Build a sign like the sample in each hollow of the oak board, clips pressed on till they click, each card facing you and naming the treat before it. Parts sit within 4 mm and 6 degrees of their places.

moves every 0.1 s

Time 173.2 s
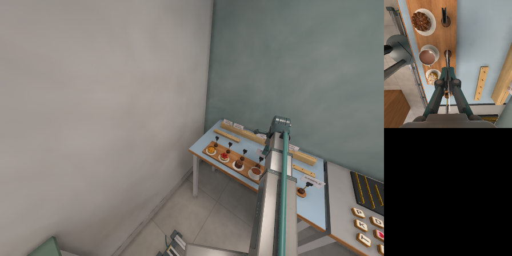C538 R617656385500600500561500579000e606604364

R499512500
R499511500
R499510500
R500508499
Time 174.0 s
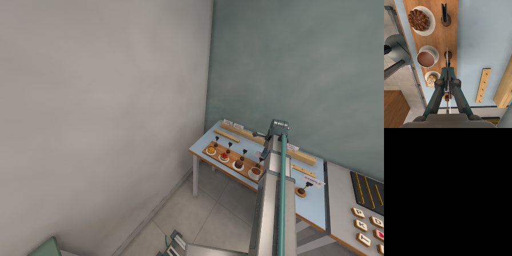C538 R617661385500600500561500579000e606608363

R502502498
R502502499
hold
R500500500
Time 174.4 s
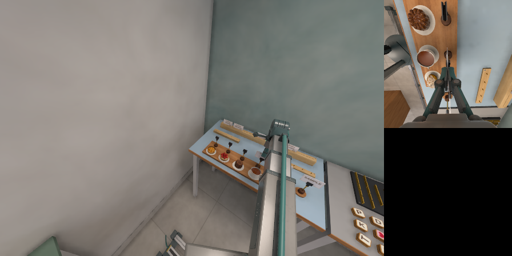C538 R618661385500600500561500579000e607608363

R500498500
hold
hold
R500501500
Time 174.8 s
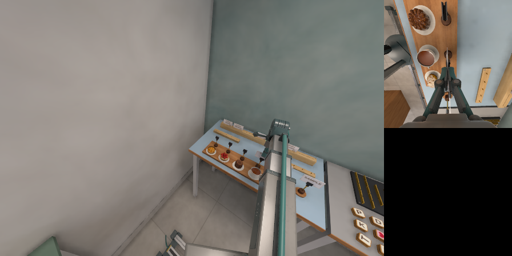C538 R618661385500600500561500579000e607608363

R500503500
hold
hold
hold
R500501500500500500510
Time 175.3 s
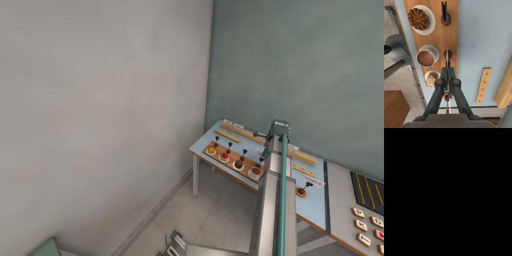C538 R618661385500600500561500579000e607608363

R500501500500500500508
hold
hold
R500499500
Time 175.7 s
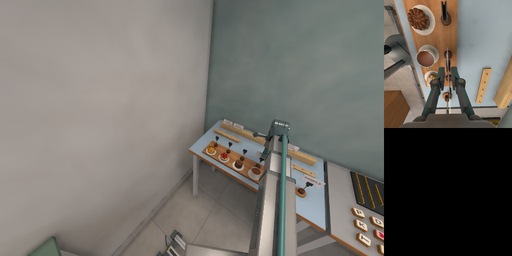C538 R618662385500600500561500579014e607608363

R500491500
R500482500
R503477502
R509478505500500500506
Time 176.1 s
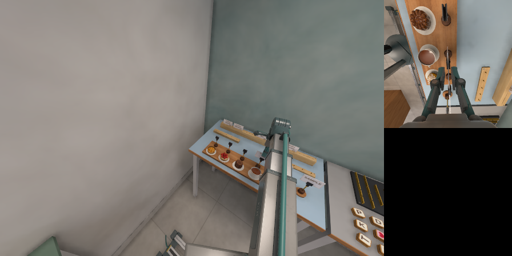C538 R618658385500600500561500579014e607605363

R522487511
R537498517
R553507525
R566512531
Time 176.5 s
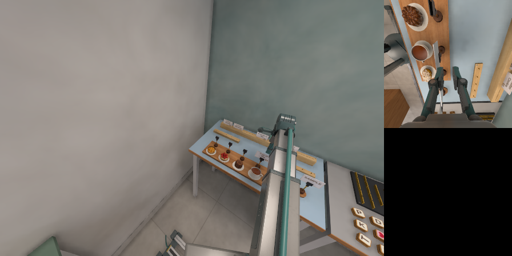C538 R624655388500600500561500579020e615603368

R573514534
R577515536
R578516536
R578516536
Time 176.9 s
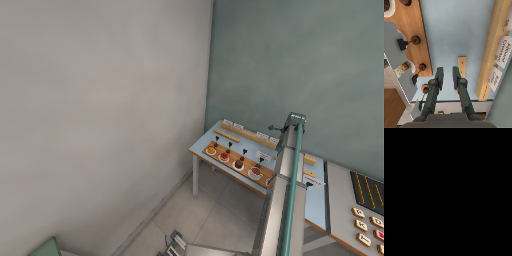C538 R649660400499600500561501579020e636606380

R578516536
R577516536
R574515535
R569514532
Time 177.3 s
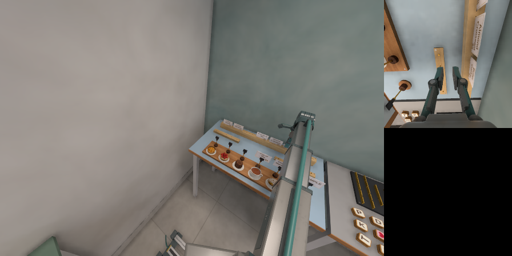C538 R673665412499600500561501579020e659610392

R556511526
R541508519
R524505511
R512502505
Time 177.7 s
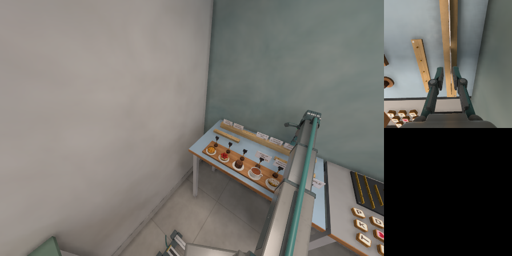C538 R688668419499600500561501579020e673613399

hold
hold
hold
R500508500
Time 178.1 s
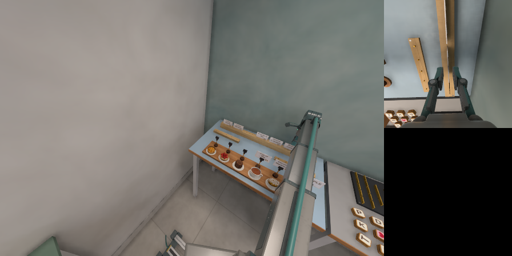C538 R689668419500600500561500579020e674613400

R501516499
R501523499
R501524500
R500518500
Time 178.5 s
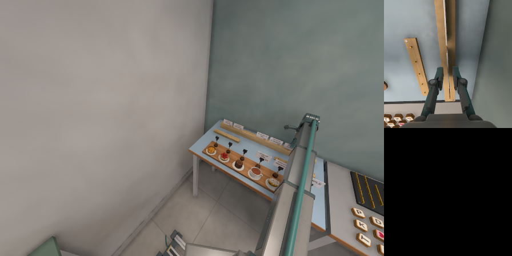C538 R690674419500600500561500579020e674618400

R500511500500500500480
hold
hold
hold
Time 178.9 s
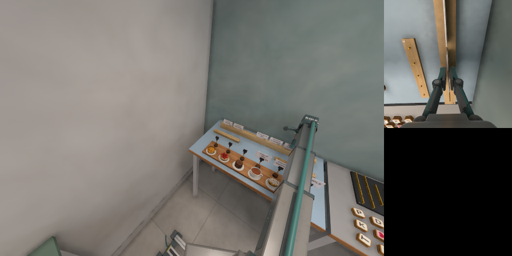C538 R690676419500600500561500579002e674620400

hold
hold
hold
hold
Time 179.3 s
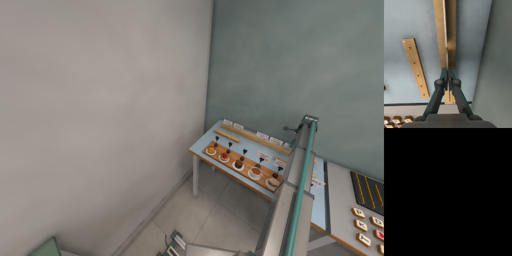C538 R690676419500600500561500579000e674620400

R500498500
R500490500
R500479500
R499461500
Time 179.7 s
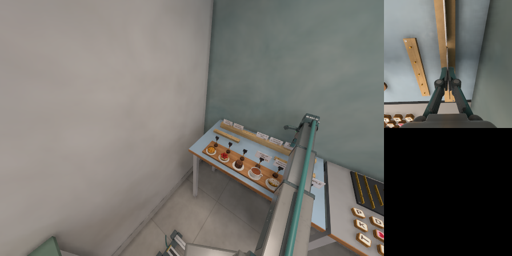C538 R690673419500600500561500579000e674618400

R497445500
R488436502
R475434503
R456445506
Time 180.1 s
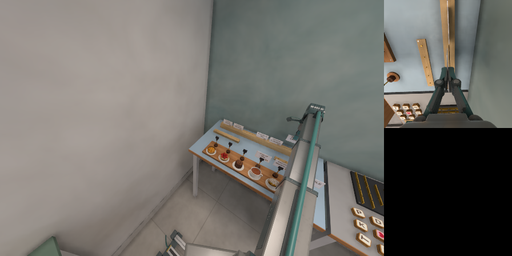C538 R685654420500600500561500579000e672602400

R440458507
R427473509
R420483511
R416489511
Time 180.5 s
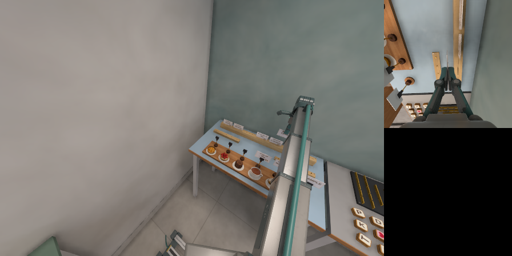C538 R664645422500600500561500579000e653593401

R414493511
R414495511
R414497511
R414499511
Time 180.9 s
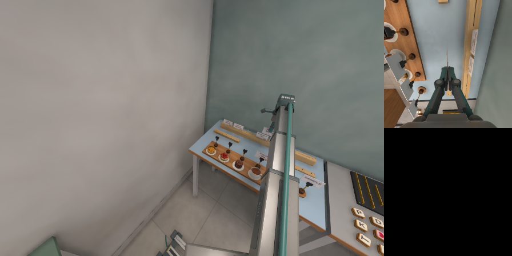C538 R637643426500600500562500579000e629591403

R414501511
R414503511
R414505511
R415507511
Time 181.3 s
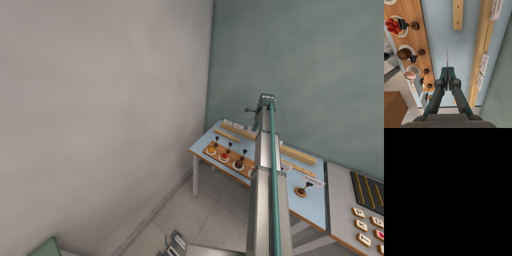C538 R610644429500600500561500579000e605592406

R415509511
R415511511
R415512511
R415514511
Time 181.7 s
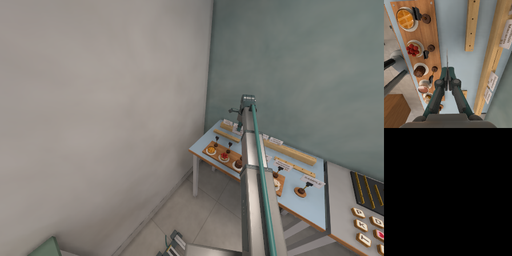C538 R584647432500600500561500579000e582595408

R416515511
R420516511
R426516510
R440513507
